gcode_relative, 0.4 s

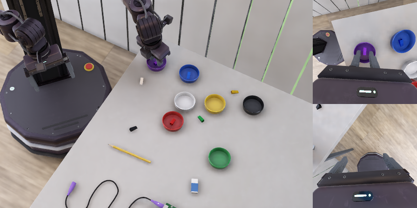R 380 -1 890, 22 13 -97, 1 -99 -13, 110. L 372 352 832, -8 16 -98, 90 43 0, 26. Camera 1306 -24 2219, -47 19 -86, 35 94 2

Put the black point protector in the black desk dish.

T1 G91 G1 X-0.2 Y0.2 Z0.1
T2 G91 G1 X49.8 Y-34.9 Z30.7 A-2.6 B-1.1 C-3.8 S25.7
